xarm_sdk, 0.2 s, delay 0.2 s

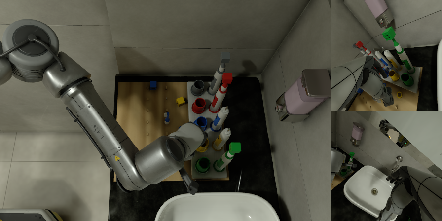R 619 61 388, 0 0 -100, 100 0 0, 104, tips 9 -10 133, 25 112 135, 7 113 135, -11 113 131. L 724 356 126, 1 0 -100, -64 -77 -1, 16, tips 16 -28 122, 18 -73 124, 7 -47 81, -11 -44 72. Camera 622 135 926, 4 39 -92, 100 0 5
right.set_servo_cartesian([618.9, 60.9, 388.5, -179.9, 0.1, 90.0])
right.set_gripper_position(850)
right.move_thumb(8.8, -9.9, 133.1)
right.move_index(24.9, 112.2, 134.9)
right.move_middle(6.5, 112.7, 135.3)
right.move_ring(-11.4, 113.1, 131.4)
left.set_servo_cartesian([724.4, 356.3, 126.3, -179.3, -0.4, -39.9])
left.set_gripper_position(129)
left.move_thumb(16.0, -27.9, 121.8)
left.move_index(17.5, -72.5, 123.6)
left.move_middle(6.9, -47.0, 80.6)
left.move_ring(-10.6, -43.8, 71.7)

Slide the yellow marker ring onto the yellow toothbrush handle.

right.set_servo_cartesian([618.9, 60.9, 388.4, -179.9, 0.1, 90.0])
left.set_servo_cartesian([718.5, 358.8, 77.5, -179.6, 0.1, -28.0])
left.set_gripper_position(125)
left.move_thumb(15.3, -28.4, 121.6)
left.move_index(17.0, -73.0, 123.7)
left.move_middle(6.9, -46.8, 80.7)
left.move_ring(-10.6, -44.0, 71.4)
